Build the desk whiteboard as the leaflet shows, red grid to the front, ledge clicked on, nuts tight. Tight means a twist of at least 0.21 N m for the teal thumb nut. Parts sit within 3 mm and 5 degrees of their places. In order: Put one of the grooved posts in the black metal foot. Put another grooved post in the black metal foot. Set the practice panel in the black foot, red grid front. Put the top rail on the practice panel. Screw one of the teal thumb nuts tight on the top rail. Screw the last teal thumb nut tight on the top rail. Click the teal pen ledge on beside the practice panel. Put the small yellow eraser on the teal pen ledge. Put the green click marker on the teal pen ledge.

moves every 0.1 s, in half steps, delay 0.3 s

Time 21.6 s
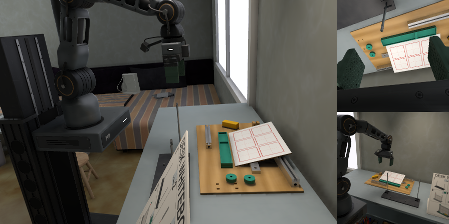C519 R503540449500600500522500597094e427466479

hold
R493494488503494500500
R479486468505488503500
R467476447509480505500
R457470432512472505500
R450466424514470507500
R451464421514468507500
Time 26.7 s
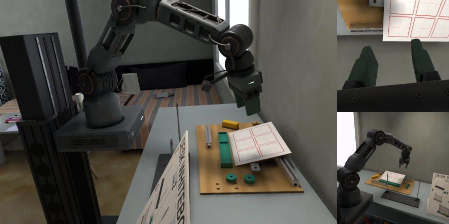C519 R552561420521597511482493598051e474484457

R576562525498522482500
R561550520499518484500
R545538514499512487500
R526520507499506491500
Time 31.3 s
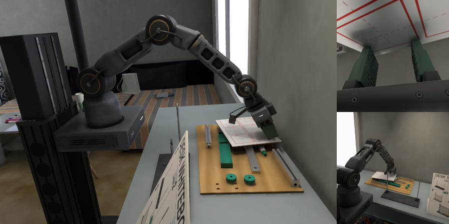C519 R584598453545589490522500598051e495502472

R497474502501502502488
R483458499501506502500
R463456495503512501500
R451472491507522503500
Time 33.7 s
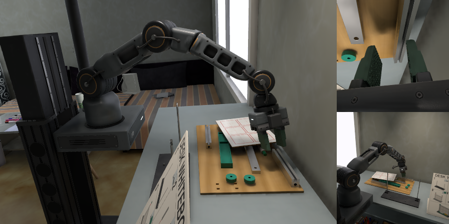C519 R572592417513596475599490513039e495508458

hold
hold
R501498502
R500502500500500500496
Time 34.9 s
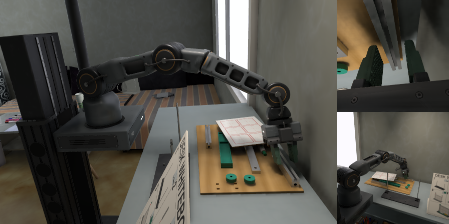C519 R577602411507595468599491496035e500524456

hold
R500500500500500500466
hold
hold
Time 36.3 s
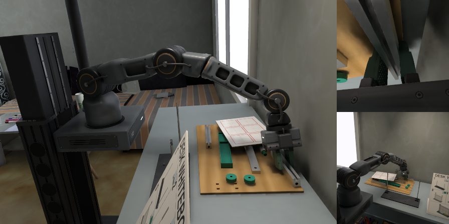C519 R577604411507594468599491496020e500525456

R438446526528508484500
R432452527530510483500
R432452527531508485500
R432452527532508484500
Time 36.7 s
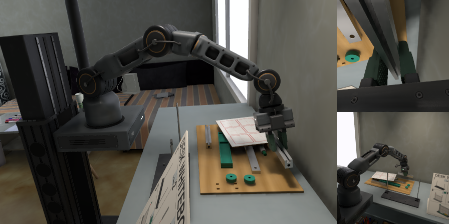C519 R570589414513597478598485492020e493506456

R431452525532508484500
R431450525532508487500
R432450527532506487500
R434452526535506487500
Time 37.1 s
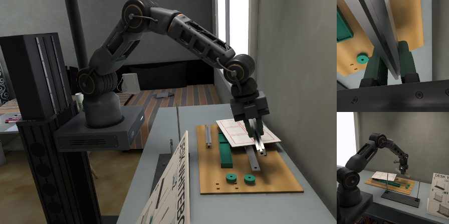C519 R556579420525597499595475481020e479488457

R434450526535506487500
R432450527534506490500
R432450527534506490500
R431448525536506489500
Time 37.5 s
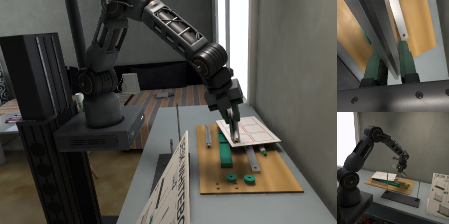C519 R541568425536591519591471469020e465477458

R432448524537504491500
R432448527535504492500
R432448527536502493500
R431446525536502493500
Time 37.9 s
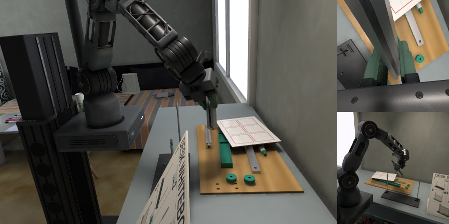C519 R526557431545581539586473457020e453471462

R431448523536502493500
R431448525537500495500
R431446525537500495500
R431446523537500495500
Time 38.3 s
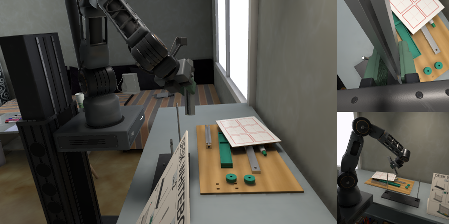C519 R511545437550565557583481448020e443467466

R431448523534498494500
R443456518530498495500
R458466513524500497500
R478480507513500499500
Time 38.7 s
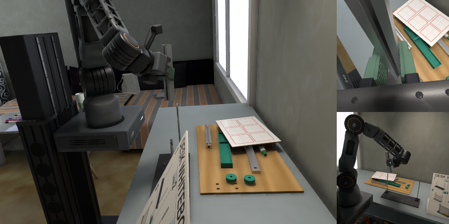C519 R496534442554546571582492443020e437465470

R492494503
hold
hold
R527498497501498502500
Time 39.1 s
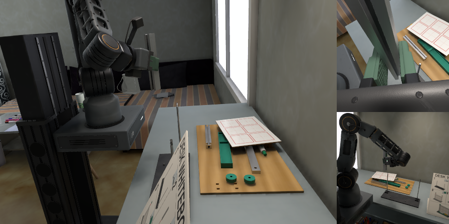C519 R486527445555532577581499442020e434464473

R553500494
R572508490
R572518490
R546532494
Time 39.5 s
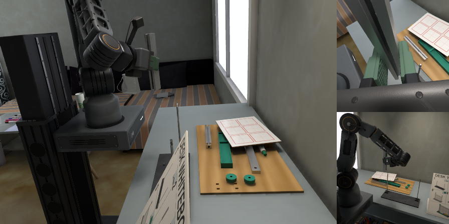C519 R488526445554532578582500443020e434465472

R518544498
R503544501
R500540500
R500532500
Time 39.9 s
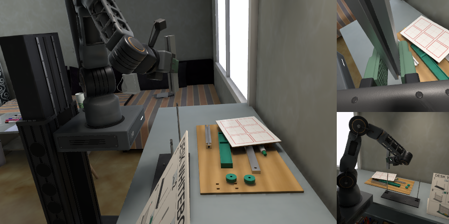C519 R502531444554532578582500443020e440467465

R500524500
R500512500
hold
hold
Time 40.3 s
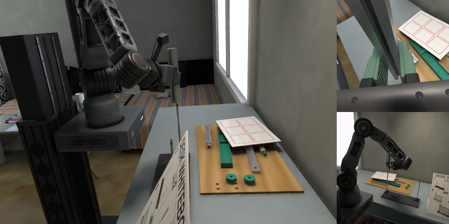C519 R502539444554532578582500443020e443469461

R499504498
R499510498
R500514500
R500514500
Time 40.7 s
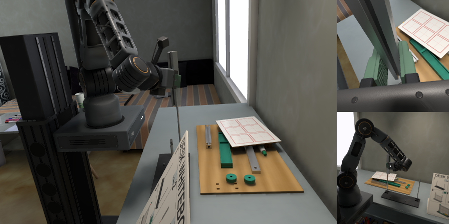C519 R502541444554532578582500443020e444469460

hold
hold
hold
R500524500500490500500
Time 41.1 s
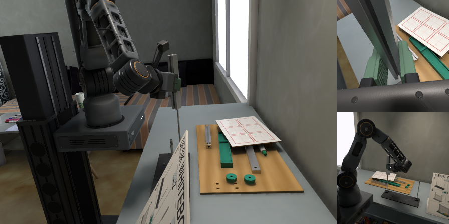C519 R502544443554532578582500443020e444470458

R500550500501480502500
R502568499501474502500
R500576500500472500500
R500580500500470500500
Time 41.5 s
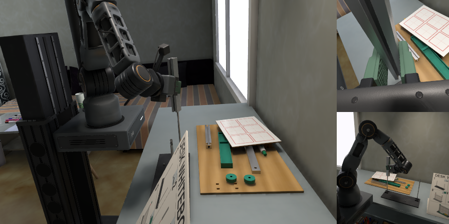C519 R502547444550532581585500447020e446471456

R500580500500470500500
R500580500500470500500
R500578500498470501500
R500572500498472501500
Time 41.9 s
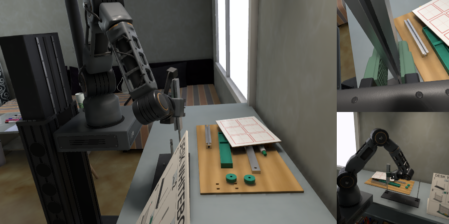C519 R502564443531531590594501467020e456481444

R500564500499478498500
R501546502499488498500
R499530503
R498522501
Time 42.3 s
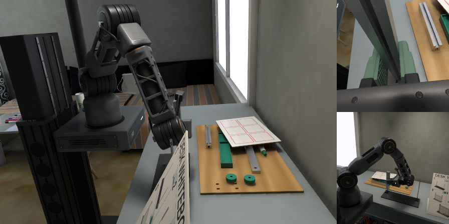C519 R502581443510531594599501489020e466494435

R500518500500500500500
hold
hold
R500502500500500500514
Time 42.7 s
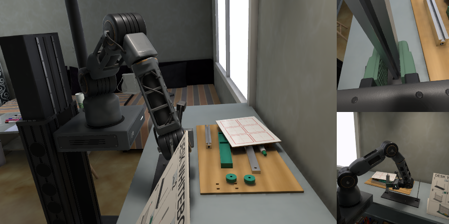C519 R502587444507532595600500492020e470500433

hold
hold
hold
hold
hold
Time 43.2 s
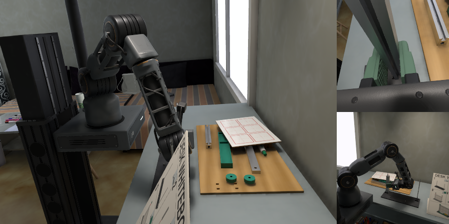C519 R502588444507531595600500492021e470501432

R500500500
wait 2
R500472500
R500444500
R500424500
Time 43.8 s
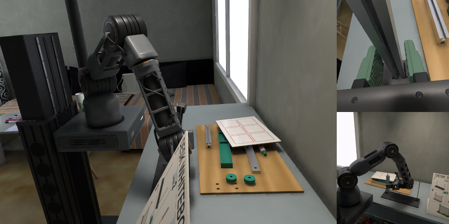C519 R502588444507531595600500492034e470501432

R500416500
R500410500
R498412501500500500504
R500414500496496491500
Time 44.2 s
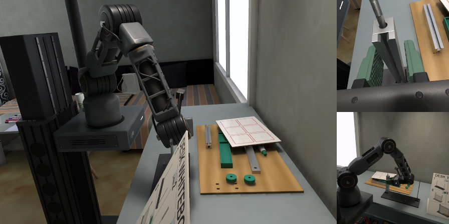C519 R502576444507532595600500492034e467494436

R500422500491492479500
R500440500488488474500
R501458502486486471500
R506470506485486469500
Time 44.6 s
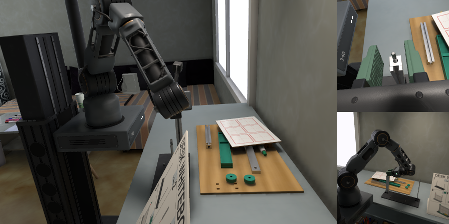C519 R502557444507534594600495494035e461483444

R510478512485486469500
R515488516486484471500
R519496521486484471500
R522498526486484471500
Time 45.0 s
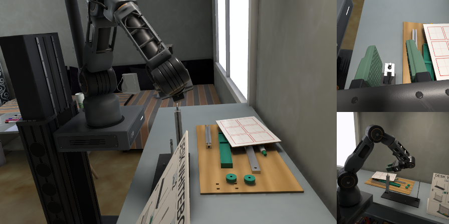C519 R503548445506542590596473506038e456476451

R523500528485482469500
R525502527483482470500
R523504528484482472500
R523502528485480474500
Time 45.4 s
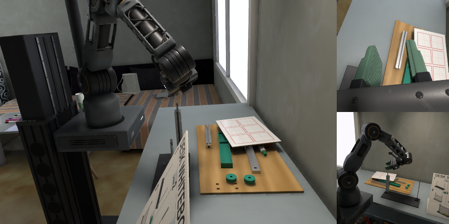C519 R507547450506551586586454521038e456474457

R524502530485480474500
R523502528485480474500
R523500528485478474500
R525502527485478474500
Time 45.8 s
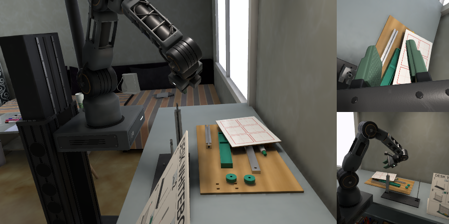C519 R512547456505559580570441540038e455472462

R525502527485478474500
R523502528485476476500
R523502528485476476500
R523500528485476476500
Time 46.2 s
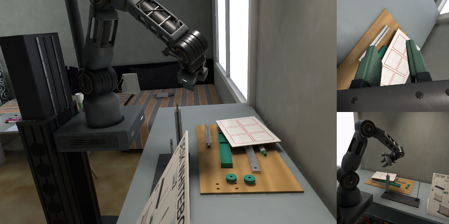C519 R517548462505567574549434557038e455470466

R523500528486476478500
R522502526486474478500
R522506524486474478500
R519510521487474480500
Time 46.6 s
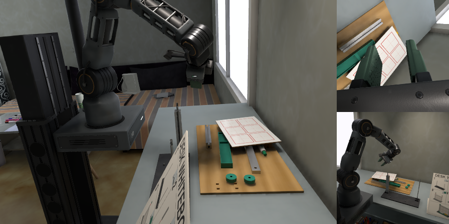C519 R522548468504575566525435572038e455469470

R515514519485472481500
R513520513485472481500
R508524509485472481500
R504530502486470483500
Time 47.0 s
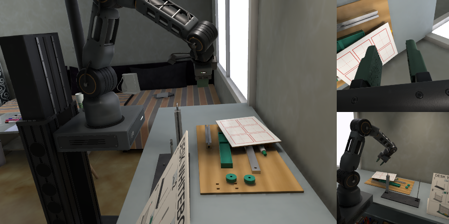C519 R526549473504580560503440580038e456469473

R503534501486470483500
R502538499486470483500
R499540498486470485500
R498540497486470485500
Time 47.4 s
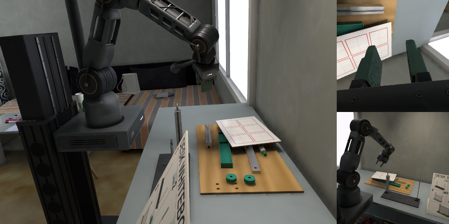C519 R528556475503586551473452583038e458470474

R501538497486470485500
R499538498487468487500
R499538498485468488500
R501538497485468488500
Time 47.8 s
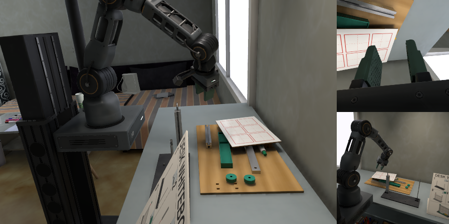C519 R528564474502591542449465579038e460471475

R500538496486468490500
R498540497486468490500
R499540498486468490500
R501538497486466493500
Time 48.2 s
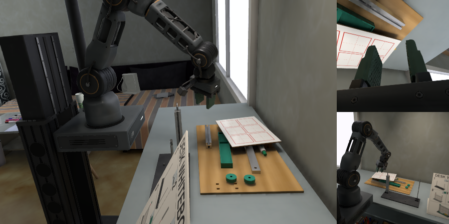C519 R528573474502594533428478566038e463472475

R501534497487468494500
R500520500492480495500
R498506501
hold
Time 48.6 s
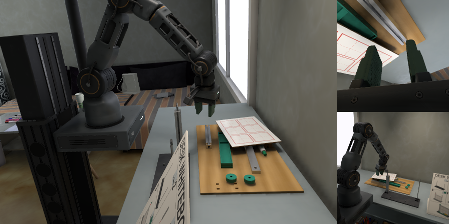C519 R528581473500597523413489547038e467474476

hold
R501516497494486499500
R501534497490472495500
R501540497487466494500
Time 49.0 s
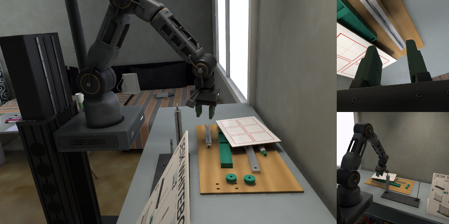C519 R528583473501598521410491542038e469475476

R499536498487466494500
R499530498488472496500
R499524498491480497500
R500512500496488498500
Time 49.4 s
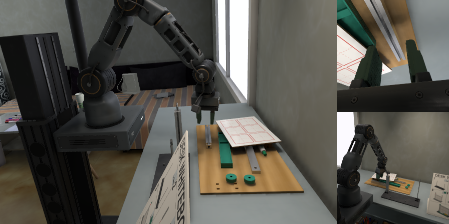C519 R528590473500599514403497524038e472477477

R500504500
hold
hold
R503502505509502499496
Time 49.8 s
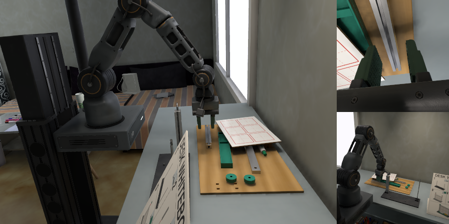C519 R528594473501600509401500510038e475478477

R506504513518500498500
R509510518527500497500
R509516518528500496500
R506528513519500497500
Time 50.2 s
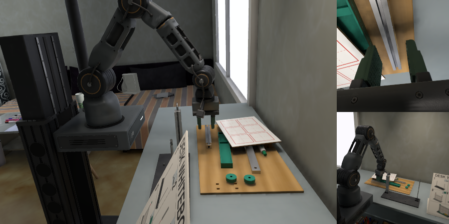C519 R528594474501599513401500511038e475479477

R503540508511500498500
R502542503
R500538500
R500522500
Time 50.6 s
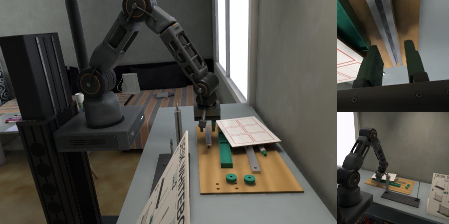C519 R530599477503596529401500511034e479482474

R500508500
hold
R499500498500500500466
hold
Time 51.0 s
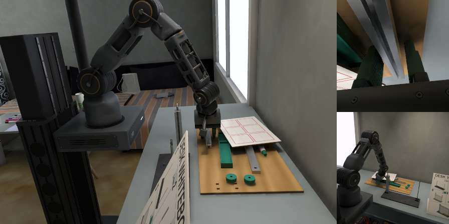C519 R530606477503595530401500511034e484487472

hold
hold
hold
hold
hold
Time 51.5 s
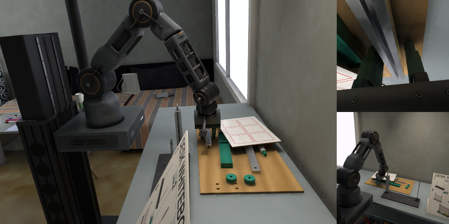C519 R530606477504595530401500511034e484487472

hold
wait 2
R500474500
R501446497498500501500
R496428479489500502500
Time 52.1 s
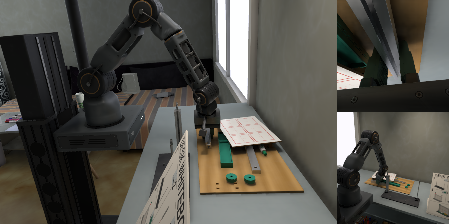C519 R530606477503595530401500511020e484487472

R490424459481500503500
R487432439473500503500
R484442427466500503500
R485448422462498503500
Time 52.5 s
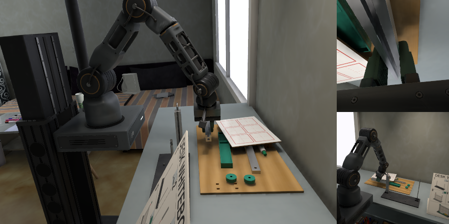C519 R530596475503596527401500511020e477481474

R485450422462498503500
R485448422463500505500
R485448422463500505500
R485446422462500503500
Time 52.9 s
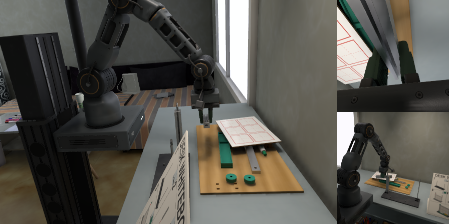C519 R527584462502600508401501511020e467474475

R484446420462500503500
R485446422462500503500
R485446422462498503500
R484444423463498505500
